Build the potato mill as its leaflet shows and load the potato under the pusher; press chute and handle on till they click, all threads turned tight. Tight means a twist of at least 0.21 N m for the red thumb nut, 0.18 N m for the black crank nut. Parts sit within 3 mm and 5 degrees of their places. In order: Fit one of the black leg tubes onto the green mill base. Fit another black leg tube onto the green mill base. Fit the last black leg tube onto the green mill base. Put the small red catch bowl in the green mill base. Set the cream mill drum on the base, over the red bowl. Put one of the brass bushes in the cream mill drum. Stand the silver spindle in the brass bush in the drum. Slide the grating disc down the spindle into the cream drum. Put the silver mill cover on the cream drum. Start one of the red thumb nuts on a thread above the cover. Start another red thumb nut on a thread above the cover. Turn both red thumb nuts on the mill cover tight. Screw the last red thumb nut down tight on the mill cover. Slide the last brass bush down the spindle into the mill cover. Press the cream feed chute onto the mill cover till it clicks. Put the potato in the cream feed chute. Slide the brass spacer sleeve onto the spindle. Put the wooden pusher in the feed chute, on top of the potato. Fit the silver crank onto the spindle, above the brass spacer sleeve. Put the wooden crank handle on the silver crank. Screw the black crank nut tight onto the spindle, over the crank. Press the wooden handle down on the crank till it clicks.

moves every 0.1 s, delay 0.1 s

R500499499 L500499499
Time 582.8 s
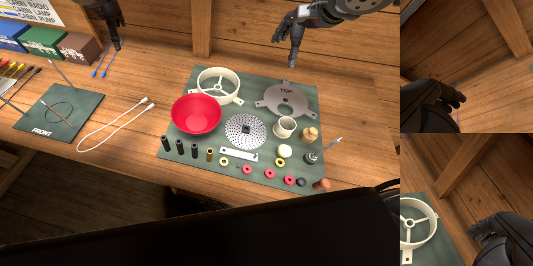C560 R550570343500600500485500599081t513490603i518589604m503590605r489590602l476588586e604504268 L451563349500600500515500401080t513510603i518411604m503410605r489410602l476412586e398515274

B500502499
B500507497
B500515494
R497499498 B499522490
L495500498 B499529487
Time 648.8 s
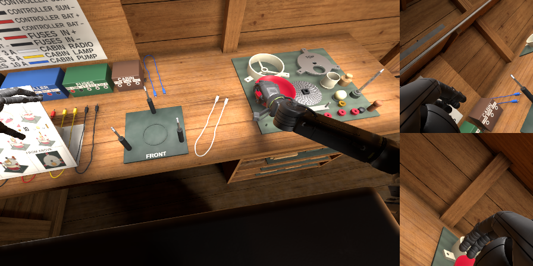C560 R556629359495585553494447585028t513519605i517559605m503560605r490560602l477562592e614586267 L396589307516591539467542416080t513510603i518411604m503410605r489410602l476412586e383589203

R550509482508510499500
R538510489505506499500
R526510494
R514507497
R507504499500501500500
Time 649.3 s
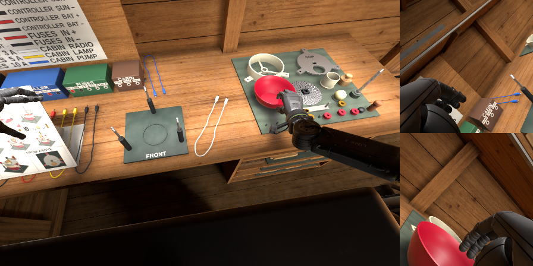C560 R575632353504579562505438579028t513519605i517559605m503560605r490560602l477562592e620580258 L396589307516591539467542416080t513510603i518411604m503410605r489410602l476412586e382589204

hold
hold
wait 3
R499499499
hold
R499499498
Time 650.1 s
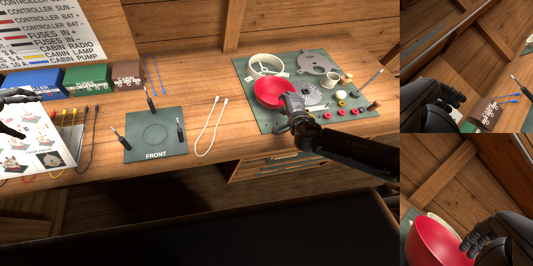C560 R577634353504579561506438579028t513519605i517559605m503560605r490560602l477562592e620580258 L396589307516591539467542416080t513510603i518411604m503410605r489410602l476412586e382589204

hold
hold
hold
R501505502
R501511505
R501516508
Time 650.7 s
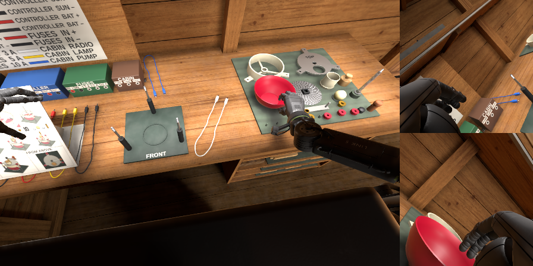C560 R577634353504579561506439579028t513519605i517559605m503560605r490560602l477562592e619582258 L396589307516591539467542416080t513510603i518411604m503410605r489410602l476412586e382589204

R501519509
R501520509
R501520508e490516504
R501518507e491513504
R501514506
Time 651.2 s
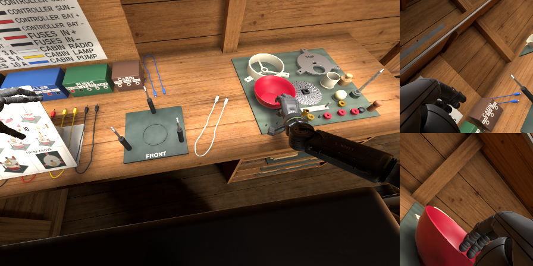C560 R577642357504579561506438579028t513519605i517559605m503560605r490560602l477562592e616588258 L396589307516591539467542416080t513510603i518411604m503410605r489410602l476412586e382589204

R500509503
R500504501
hold
Rt500503500i500499500m500498500r500497500l500497500
Rt500506500i500496500m500495500r500495500l500495500
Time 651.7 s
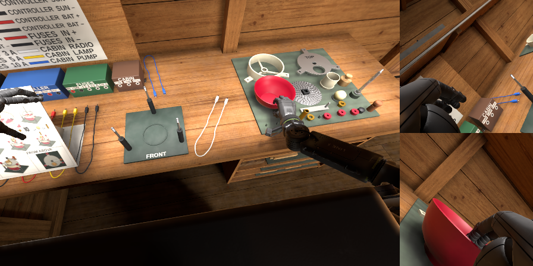C560 R577646359504579561506438579027t513520605i517559605m503559605r490560602l477561592e614591259 L396589307516591539467542416080t513510603i518411604m503410605r489410602l476412586e383589203

Rr500494500l500495500
Rt500505500i500496500m500495500r500494500l500501500
Rt500504500i500496500m500495500r500494500
Rt500504500i500496500m500495500r500494500
Rt500505500i500496500m500495500r500494500
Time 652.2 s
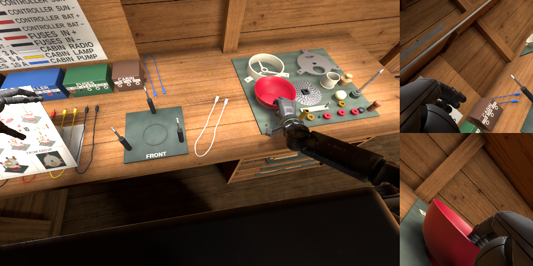C560 R577646359504579561506438579012t513527605i517553605m503551605r490550602l477560592e614591259 L396589307516591539467542416080t513510603i518411604m503410605r489410602l476412586e383589203

Rt500505500i500496500m500495500r500494500
Rt500505500i500496500m500495500r500499499
Ri500496500m500495500
Rt500500499i500496500m500495500r500501499
Ri500496500m500500499
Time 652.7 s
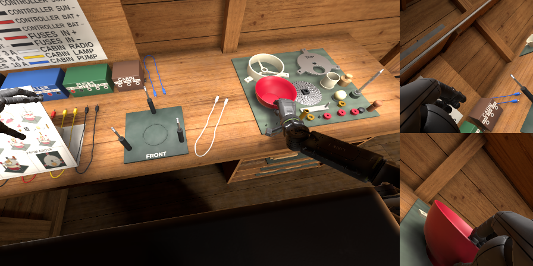C560 R577646359504579561506438579003t513531605i517548605m503546606r489549602l477560592e614591259 L396589307516591539467542416080t513510603i518411604m503410605r489410602l476412586e383589203

Ri500495500m500500499
Rt500501500i500497500m500498499
Rt500506499i500499499m500496500
Rt501511497i500497498m500496499r500499500l500499500
R500499499t501513495i500496497m501496498
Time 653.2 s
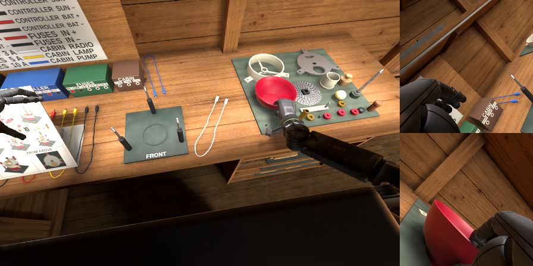C560 R577646359504579561506438579001t513531604i518545605m503544606r489549602l477560592e614591259 L396589307516591539467542416080t513510603i518411604m503410605r489410602l476412586e383589203

R500494499t501512496
R500487499t500507498i499496499
R501480499m500495498r500499499
R501476499
R501476499t500508497r500499500
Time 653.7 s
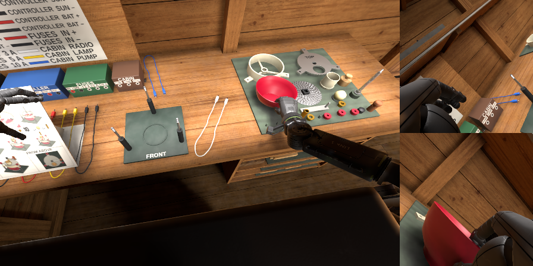C560 R577642359504579561506439579001t513531604i517545605m504544605r489548602l477560592e615589259 L396589307516591539467542416080t513510603i518411604m503410605r489410602l476412586e383589203

R500481499
R500488499t500510496l500499500
Rt500511496i500496498r500499500
Rt501512496i500495498
hold
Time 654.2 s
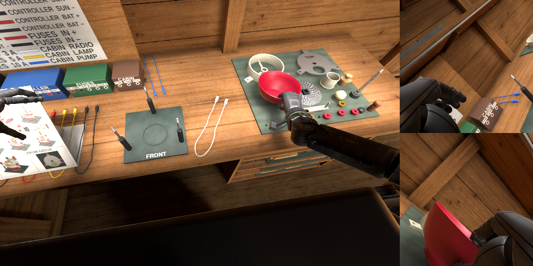C560 R577636359504579561506439579000t513531604i517545605m503543605r489547602l476559592e617584260 L396589307516591539467542416080t513510603i518411604m503410605r489410602l476412586e383589203

Rr500498499l501499500
Rt500511496
Re498506496
R499499500e494518487
Re488531478
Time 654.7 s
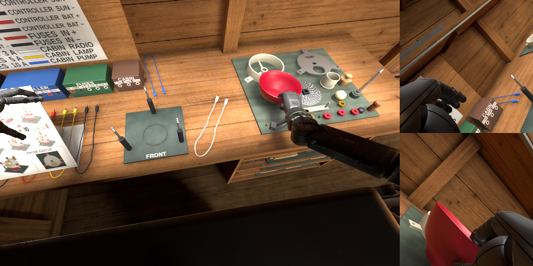C560 R577636359504579561506439579000t513532604i517545605m503543605r489546602l477558592e617586258 L396589307516591539467542416080t513510603i518411604m503410605r489410602l476412586e383589203

R500499499501500500500m500495498r501500500e482541471
Re475545468
Re469546469
Re464545472
Re461543476
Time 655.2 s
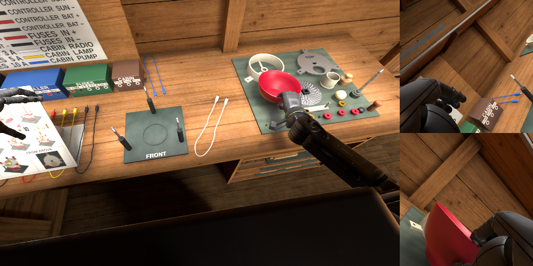C560 R577636359504579561506439579000t513532604i517545605m503543606r490547602l477558592e607603247 L396589307516591539467542416080t513510603i518411604m503410605r489410602l476412586e382589203

Re458539480
Re457535484
Re456532487
Re465523492
hold
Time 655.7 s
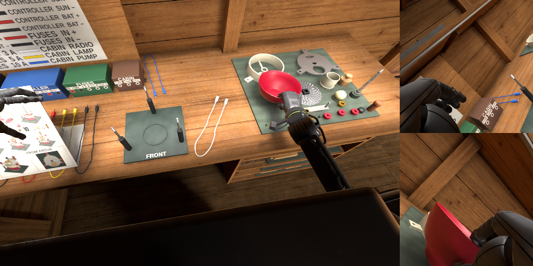C560 R577636359504579561506439579000t513531604i517545605m503543606r490547602l477558592e591617240 L396589307516591539467542416080t513510603i518411604m503410605r489410602l476412586e383589204

hold
hold
hold
R500489498
R498477497
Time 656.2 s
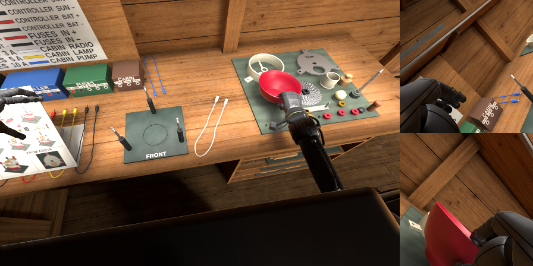C560 R577636359504579561506438579000t513531604i517545605m503543606r490547602l477558592e588618240 L396589307516591539467542416080t513510603i518411604m503410605r489410602l476412586e383589203

R491460493501499500500
R482449491501498500500t499511496m501495496
R467446491501496500500
R454451494501495499500
R443462500501494499500
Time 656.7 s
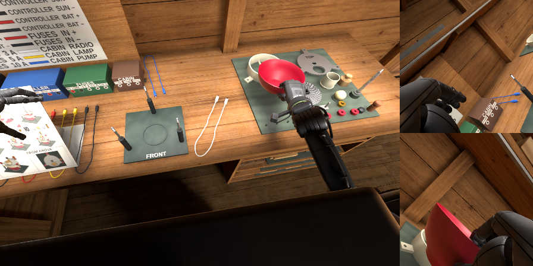C560 R568617357502578562503438578000t513531604i517545605m504543605r490547602l477558592e592616243 L396589307516591539467542416080t513510603i518411604m503410605r489410602l476412586e382589204

R436472505501494500500
R432481508501493500500
R431487509501493500500
R430491508501492500500
R429493506501492500500
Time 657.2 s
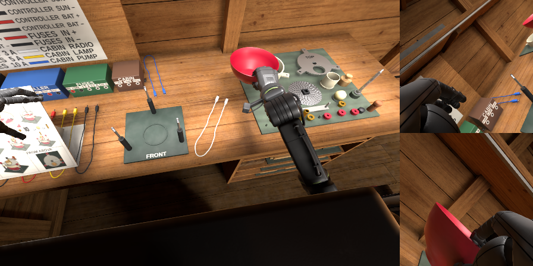C560 R543609359498578562496438578000t513531604i517545605m504543605r490547602l477558592e582621254 L396589307516591539467542416080t513510603i518411604m503410605r489410602l476412586e383589203

R429495503501492500500e459508524
R428495499502492500500e459506520
R429494493502492500500e461504517
R430491487502491500500e471499519
R433489480501491500500e482495523
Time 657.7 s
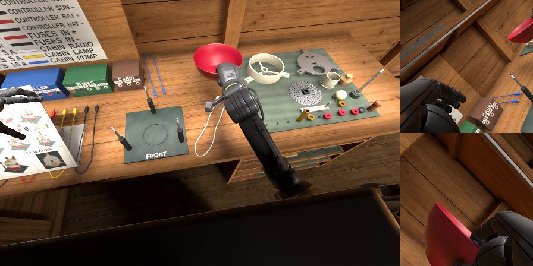C560 R513607360492577563488437576000t513531604i517545605m504543605r490547602l477558592e564624264 L396589307516591539467542416080t513510603i518411604m503410605r489410602l476412586e383589203

R436486474501491500500e487492526
R440484467501491500500e486493522
R444483462501491500500e479496513
R448483455501490500500e474500503
R452484450501490500500e472503495
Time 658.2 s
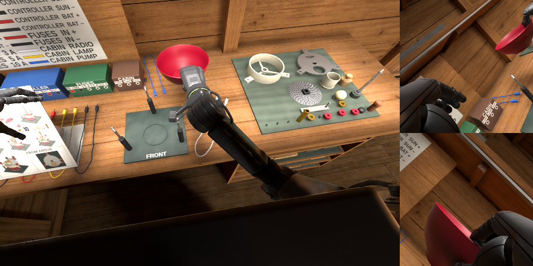C560 R486601348485577563478436573000t513531604i517545605m504543605r490547602l477558592e556622272 L396589307516591539467542416080t513510603i518411604m503410605r489410602l476412586e383589203

R456488444501490500500e475505488
R462496442501490500500
R469511442501490500500
R476528447501490500500
R485546459501491500500
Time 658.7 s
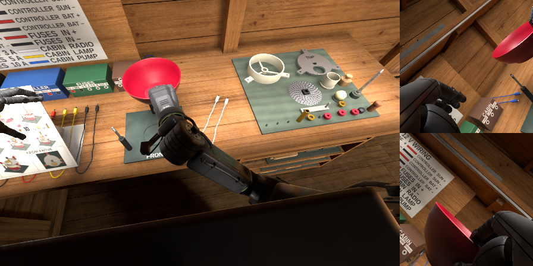C560 R467601323476576561466435568000t513531604i517545605m504543605r490547602l477558592e547625264 L396589307516591539467542416080t513510603i518411604m503410605r489410602l476412586e383589203

R492560473501492500500e529507472
R497568484500494500500e531504478
R500571492500495500500
R501567495500496500500
R502560497
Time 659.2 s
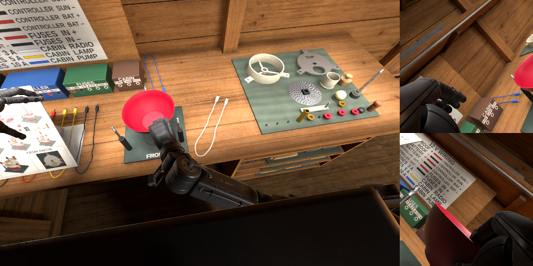C560 R464628316471575559461434564000t513531604i517545605m504543605r490547602l477558592e557627254 L396589307516591539467542416080t513510603i518411604m503410605r489410602l476412586e383589203

R502546498
R502533499
R502519499
R501508499
hold
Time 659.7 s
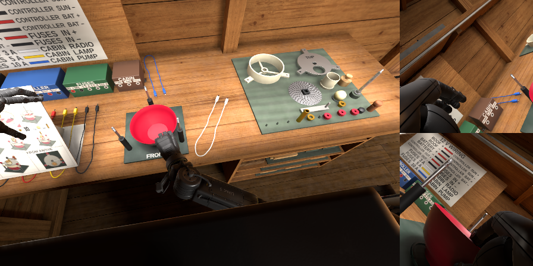C560 R465642316470575559460434564000t513531604i517545605m504543605r490547602l477558592e559628250 L396589307516591539467542416080t513510603i518411604m503410605r489410602l476412586e383589204

hold
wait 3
R502498500
hold
hold
hold
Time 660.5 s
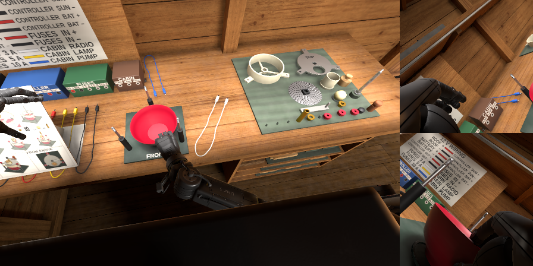C560 R465642316470575559460434564000t513531604i517545605m504543605r490547602l477558592e559628250 L396589307516591539467542416080t513510603i518411604m503410605r489410602l476412586e383589204

R500500499500498503500
R499501498500496505500
R498501499500495506500
R498501499500496506500
R499500499e503500504
Re502500504
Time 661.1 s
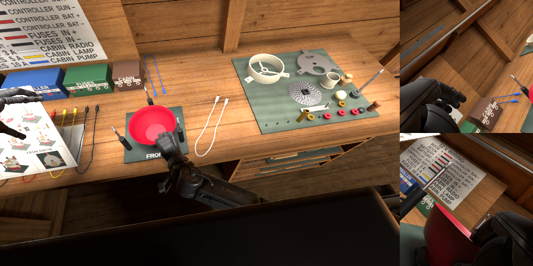C560 R464642316463574557461432562000t513531604i517545605m504543605r490547602l477558592e560627251 L396589307516591539467542416080t513510603i518411604m503410605r489410602l476412586e383589204

hold
hold
hold
R500501499501500499500
R498503499501501498500
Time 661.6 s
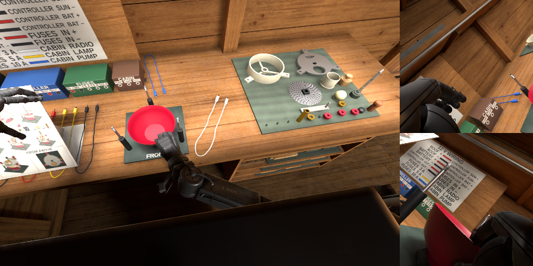C560 R463642316462573557461432562000t513531604i517545605m504543605r490547602l477558592e561627252 L396589307516591539467542416080t513510603i518411604m503410605r489410602l476412586e383589204

R498504499501502498500
R499505499501502498500
R500505499
R501505499
R501503499
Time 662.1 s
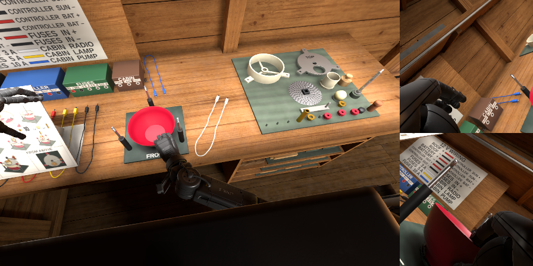C560 R463645316465574558461432562000t513531604i517545605m504543605r490547602l477558592e559628251 L396589307516591539467542416080t513510603i518411604m503410605r489410602l476412586e383589204

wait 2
Rt500508498i500497499m500496499
Rt500503500i500499500m500499500
Rt500499500i500501500m500501500r500501500l500501500
Rt500499500i500501500r500502500l500502500
Rt500498499i500502499m500502499r500503500l500503500
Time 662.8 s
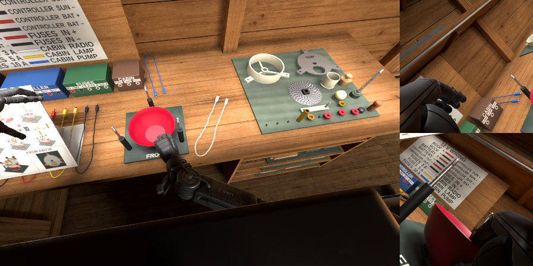C560 R463645316465574558461432562002t513530605i517546605m503544605r490547602l477558592e559628251 L396589307516591539467542416080t513510603i518411604m503410605r489410602l476412586e383589204

Rt500498500i500502500m500502500r500503500l500503500
Rt500494500i500507500m500508500r500506500l500506500
Rt500489500i500512500m500513500r500510500l500510500
Rt500491500m500512500l500507500
Ri500507500l500503500
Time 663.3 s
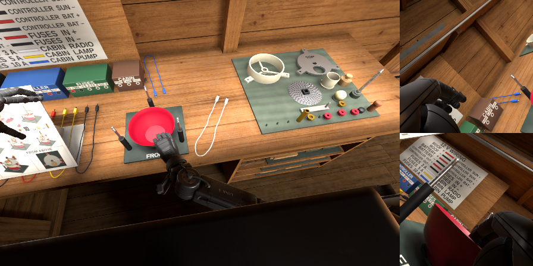C560 R463645316465574558461432562020t513522604i517555605m503555605r490556602l477568592e559628251 L396589307516591539467542416080t513510603i518411604m503410605r489410602l476412586e383589204

Rl500498500
Rl500497500
R501499499r499501500l500496500
R503493496l500496500
R505485493l500496500
R507475490
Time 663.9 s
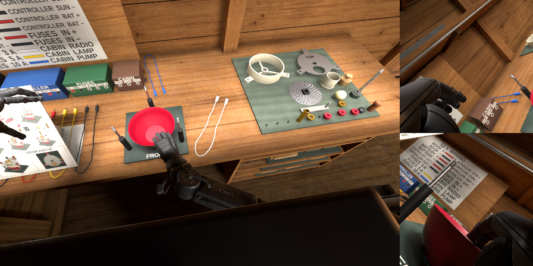C560 R463644316465574558461432562028t513519604i517560605m503559605r489560602l477564592e559628250 L396589307516591539467542416080t513510603i518411604m503410605r489410602l476412586e383589204

R508470488
R508472488
R506478490
R504486494
hold
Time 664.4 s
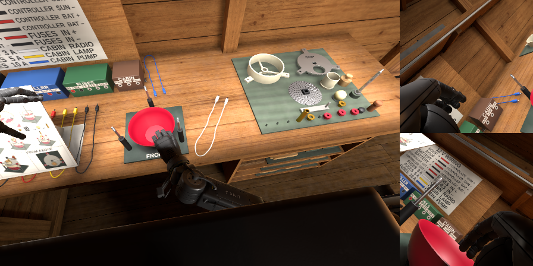C560 R465634311465574558461432562028t513519604i517560605m503559605r489560602l477562592e562627249 L396589307516591539467542416080t513510603i518411604m503410605r489410602l476412586e383589204

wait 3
Ri500501501
Rt500493501i500509502m500493497r501495498l500498500
Rt500483501i498519501m501480481r501482489l502487496
Rt500475500i496525499m501479468r502473471l505474483
Rt500477498i496520497m502487467r502480463l506473468
